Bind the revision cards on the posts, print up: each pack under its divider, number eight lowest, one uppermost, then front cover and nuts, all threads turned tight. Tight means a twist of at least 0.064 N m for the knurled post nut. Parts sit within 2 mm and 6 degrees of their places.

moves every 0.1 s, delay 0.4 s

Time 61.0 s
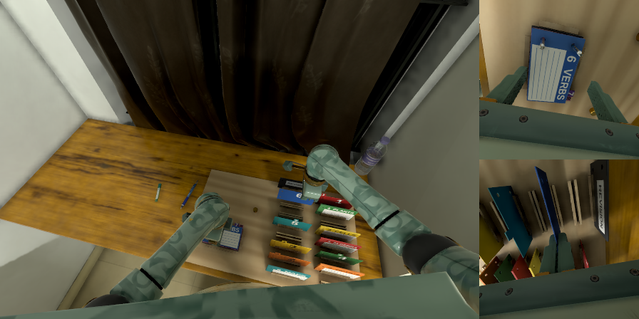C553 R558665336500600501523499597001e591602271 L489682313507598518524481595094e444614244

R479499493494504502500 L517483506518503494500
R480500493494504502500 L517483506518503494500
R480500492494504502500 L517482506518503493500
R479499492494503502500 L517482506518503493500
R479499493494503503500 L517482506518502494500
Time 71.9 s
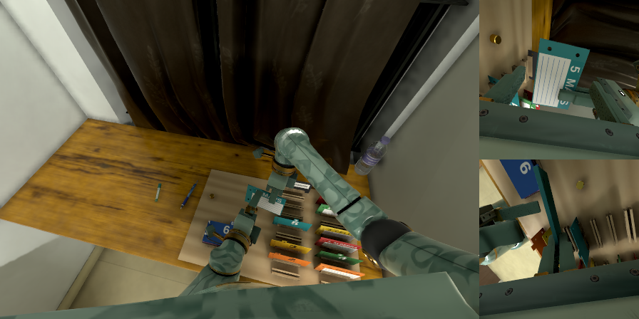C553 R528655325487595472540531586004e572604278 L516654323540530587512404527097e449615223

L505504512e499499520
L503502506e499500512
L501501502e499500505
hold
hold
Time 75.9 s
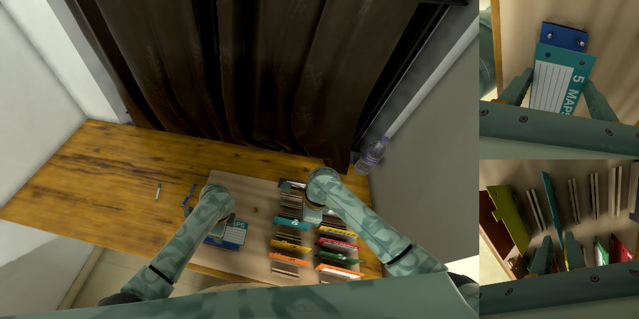C553 R555670317500600499523501597020e593607256 L488678311501600501522499597076e451612248

L499500500
R500503499 L496500500
R499508499501500500500 L492500501
R499516499 L490501501
R499523499 L490501501
R499525500 L494503501
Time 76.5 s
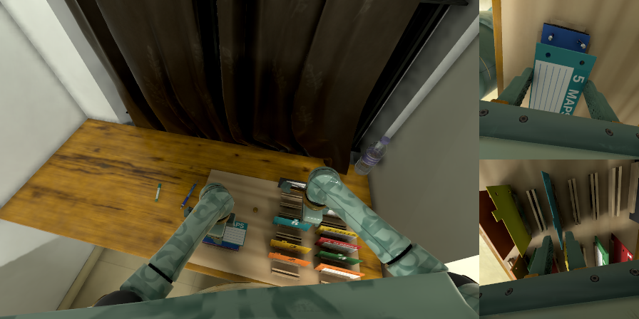C553 R555670317500600500523500597020e593607256 L488678311501600501522499598076e450612248

R499522500 L498506500
R500514500 L499511500
R500507500 L499515500
R500502500 L500517500
R500500500500500500480 L500518500
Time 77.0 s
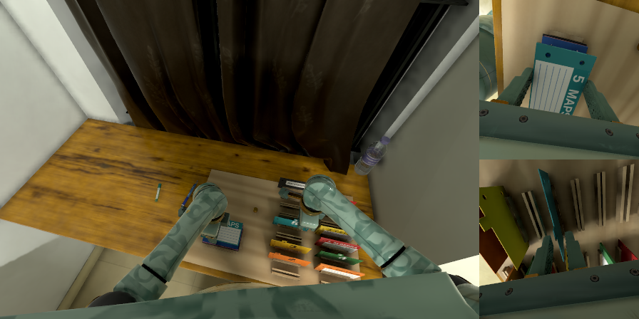C553 R554680316500600500523500597020e590608256 L484680311501600501522499598076e448612248

L500513500500501499500
L500506500
L500502499500500500500
L500500499500500500516
hold
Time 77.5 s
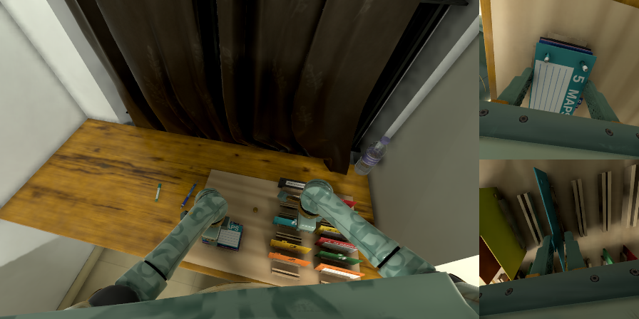C553 R554683317500600500523500597001e589608256 L484688311501600500522499598076e448611251

hold
L500500500
R500499499 L500499500
R500493499 L501496500
R500485499 L502492500502500499500
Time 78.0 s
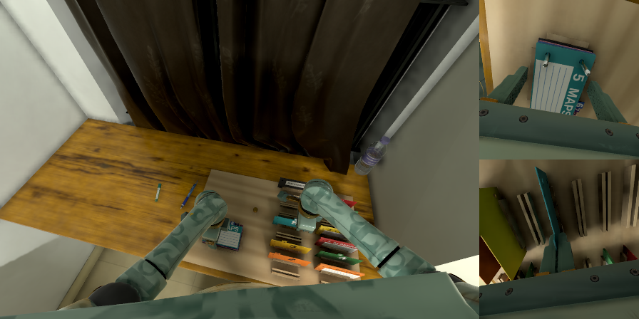C553 R554683317500600500523500597001e589608256 L484689311501600500523499597092e448611252

R500472500 L506486502506501498500
R500460500 L509481504510501497500
R499453500 L513481505514502495500
R497454501499501500500 L516484506517502494505
R492463503497502501500e495500509 L517486507518502494500
R487475504495503501500 L517486507518503494500
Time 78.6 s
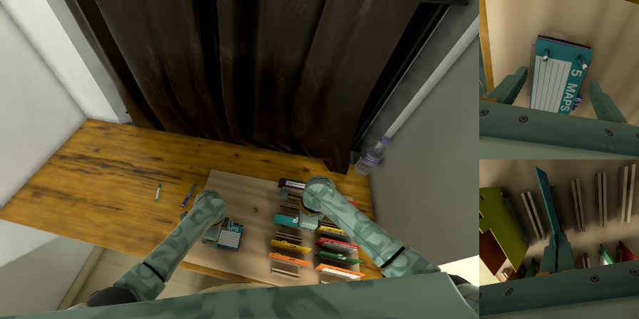C553 R554674316500600500523500597001e592607255 L485685312504600506523493597092e446613247

R484487505494504502500 L517485507518503494500
R483496506494504502500 L516484507518502493500
R482499505494504502500 L517484506518502493500
R482499505494504502500 L517484506518503494500
R483499506494504502500 L517484506518503494500
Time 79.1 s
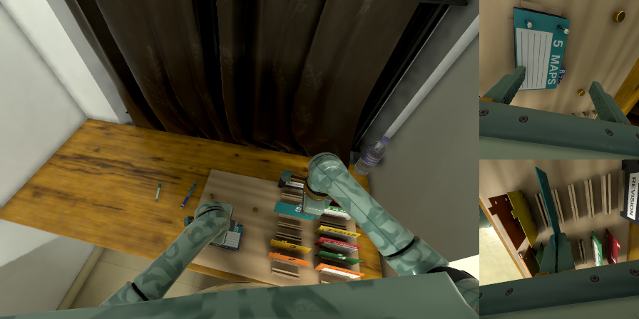C553 R550656318498600496526504596001e590607260 L494676316514592536525461589097e440614239

R483500506494504502500 L517484506518503494500
R483500506494504502500 L517483506518502493500
R482499505495503502500 L516482505518502493500
R482498505495503502500 L516482504519502494500
R483499506495504502500 L516482505519502494500
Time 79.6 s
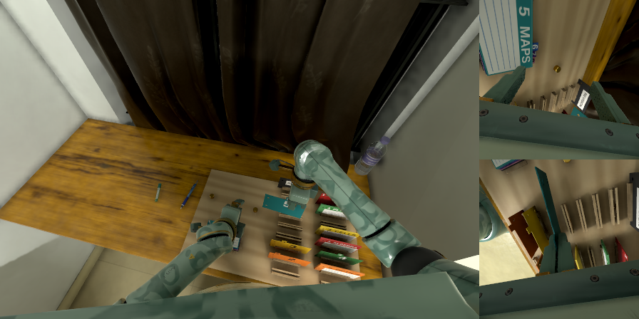C553 R541655321494599485533516593001e582607269 L503668319526573563522432570097e437615233

R485499506495504502500 L516483505518503494500
R487499504496503502500 L515484504516503495500
R491499503497502501500 L510488502512502496500
R495499501 L506493500507501498500
L503496500
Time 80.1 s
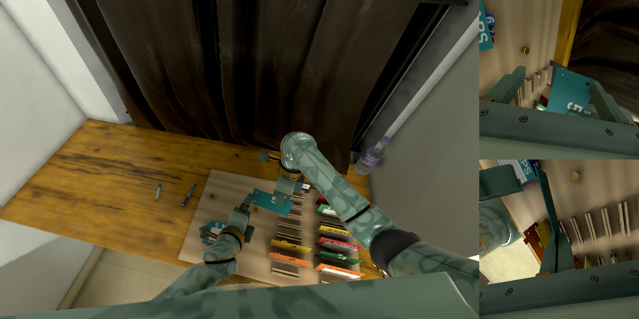C553 R531655324489596475538527588001e574605276 L512658322536544582515410542097e443615226

R499500500 L501498500502500500500
L500499500501500500500
hold
hold
hold
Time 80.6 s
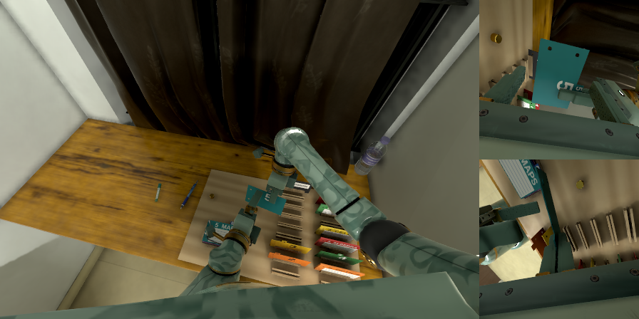C553 R528655325487595472540531586001e572604278 L516654323540530586511405528097e449615222

hold
Le492501507
L500500501e488501511
L501502504e495501511
L504504508
L507505513
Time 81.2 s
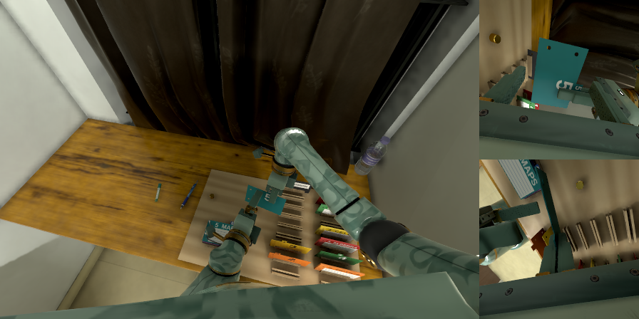C553 R528655325487595472540531586001e572604278 L516654323540529587511404527097e448615223

L508506516
L506505512
L503502506e500499510
L501500502
hold
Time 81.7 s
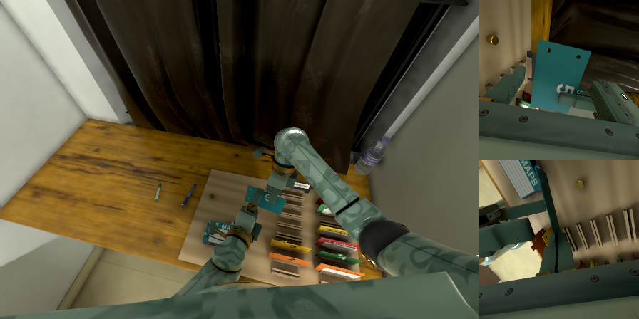C553 R528655325487595472540531586001e572604278 L518656327540529587511404527097e450615230

hold
L500500500500500500476
hold
hold
hold
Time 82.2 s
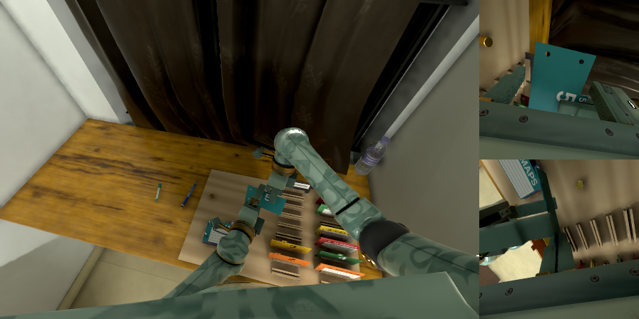C553 R528655325487595472540531586001e572604278 L519657330540530587511404527097e450615233

R500500500500500500519
hold
hold
R500499499
R501498499 L499500499499500500500
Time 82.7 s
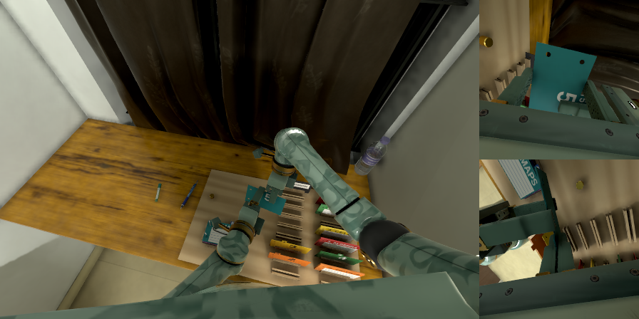C553 R528655325487595472540531586015e572604278 L519657330540530587511404527076e450615233

R504493500 L497502498497500501500
R508487501e506499501 L494504497494499502500
R516484502501500500500e512498500 L490506496490498504500
R526486502502499500500e520497498 L487509493486497505500
R537498502504497499500e523500491 L486512491483498506500
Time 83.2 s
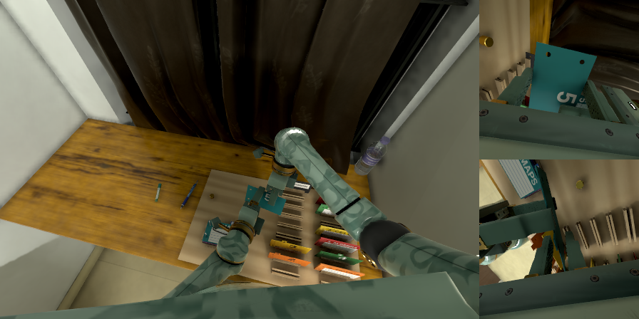C553 R529654325487595472540531586020e573604278 L519657330540531586512405529076e450615233

R545511501505496498500e523503484 L485513491481498506500
R550517500506496497500e523504479 L485512490481498506500
R553518501507495497500e523503478 L484511490482497506500
R554519501507495497500 L484511490482497506500
R554519500507495497500 L484511490481497506500
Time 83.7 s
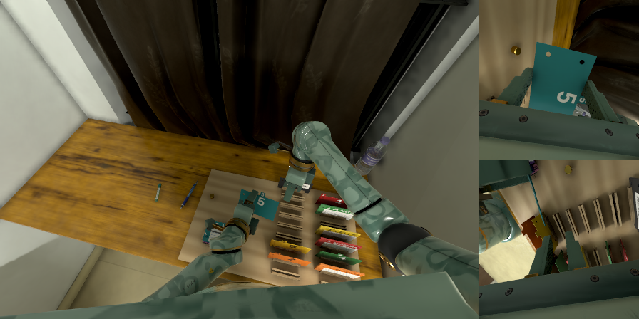C553 R544651326489597477537525589020e582604274 L512662326533556576518417553076e442615236

R553519500507495497500 L484511490481497506500
R553519501507495497500 L484510489482497506500
R552518501508495497500 L484510489482498506500
R548517501507495498500 L484509489482498506500
R538513501505496498500e512496489 L483509489482497507500
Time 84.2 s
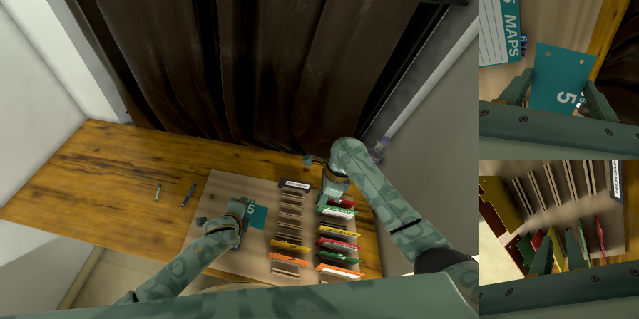C553 R573661327496599489530512595020e596604263 L503668321522581554523442578076e441614239

R526508500504498498500e506498492 L484509489482497507500
R512504499 L483509489482497507500
R504501500 L484508489482497506500
L487508491485498505500
L490508493489498504500
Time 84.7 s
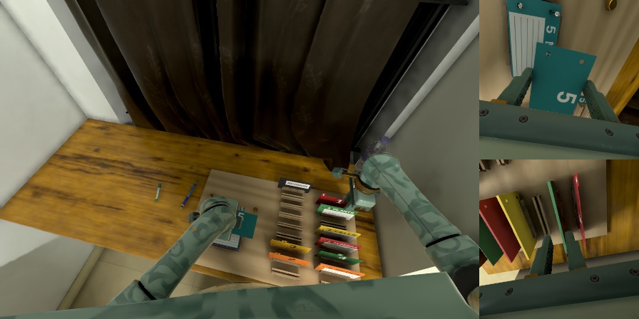C553 R595669327500600499523501597020e604601257 L495674315510596525524474593076e447614243

L493506496494499503500
L497503499
L499501500499500500500
hold
hold
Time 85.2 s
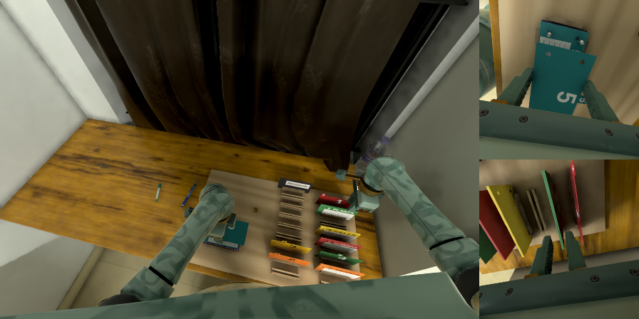C553 R597670327500600500523500597020e604601257 L488678311501600501522499597076e452612248

hold
R499503500 L496500500
R499507500500499500500 L492501500
R499515500 L490502501501500500500
R499522500501500500500 L490502501
R499525500 L493503500
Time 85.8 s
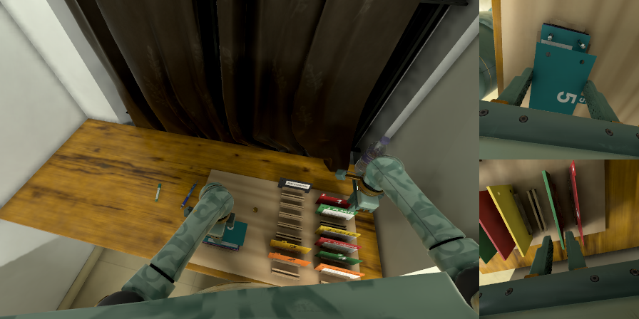C553 R597670327500600500523500597020e604601257 L488678311501600500522500597076e451612248

R500522500 L498506500
R500515499 L500511500
R500507500 L500515500
L500517500
L500515500
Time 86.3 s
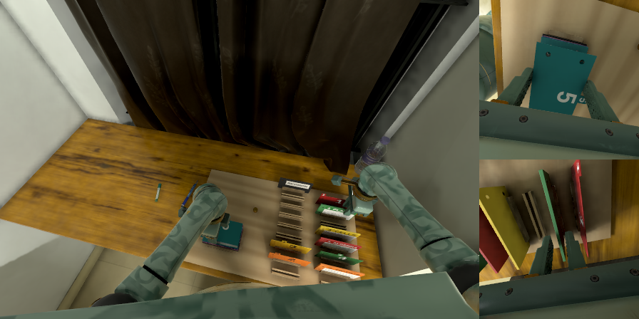C553 R596680327500600500523500597020e600603259 L484680311501600501522499597076e449612248

L500509500
hold
hold
R500500500500500500480
L499500499
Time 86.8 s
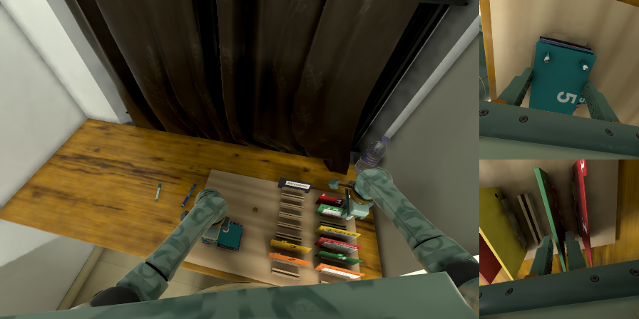C553 R596683327500600500522500597020e599603259 L484688311501600501522499598076e449612250

hold
L500500500
hold
hold
L500500500500500500516
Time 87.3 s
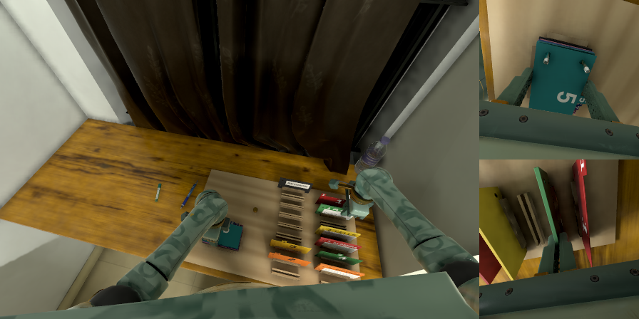C553 R596683328500600500522500597004e599603259 L484688311501600501522499597076e449612250

hold
hold
hold
R500498499 L500499499
R500493499 L500496500
R500485500 L501491500502500500500
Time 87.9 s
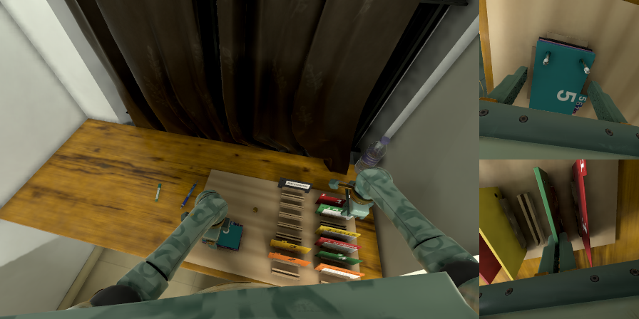C553 R596683328500600500522500597004e599603259 L484688311501600501522499597092e449612251

R500472500 L506486502506501498500
R500460499 L510482504510501496500
R496453499 L513482506514502495500
R491453499498501501500 L516485506517503494505
R480463499496502501500e501498506 L517486506518503494500
R468475499495503502500e491503511 L517485507518502493500
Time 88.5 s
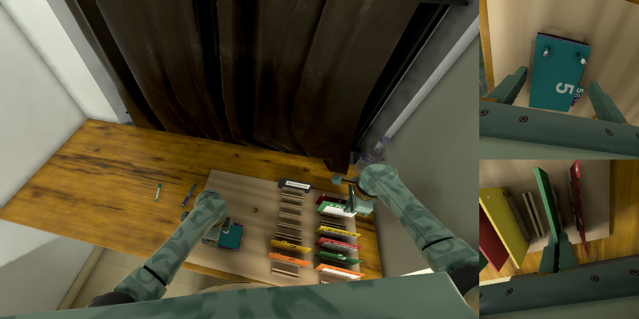C553 R596672327500600501523499597004e604601256 L486683312504600509523490597092e447613246

R458488499494503502500e484506514 L517486507518502493500
R454496499494503502500e480508516 L517486507518503494500
R454499498494504502500e478508515 L517485507518503494500
R454499498494504503500e477507515 L516484506518503494500
R454500498494504503500e475506515 L517484505518503493500
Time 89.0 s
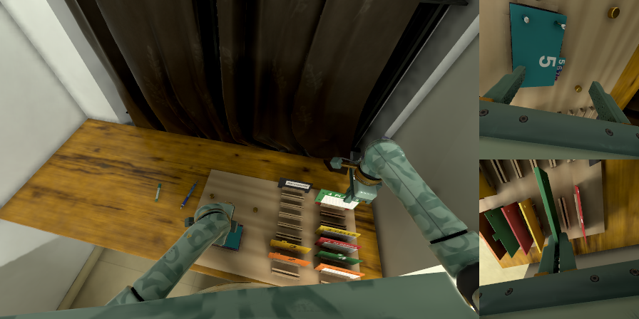C553 R583655327498600494526506596004e603600260 L495675316516590540524457587097e441615238

R454500498494504502500 L517484506518503493500
R454499499495504502500 L516484506518502494500
R454499499495504502500 L516484505518502494500
R455499498494504502500 L517483505518503493500
R455499498494504502500e470502513 L516483505518503493500
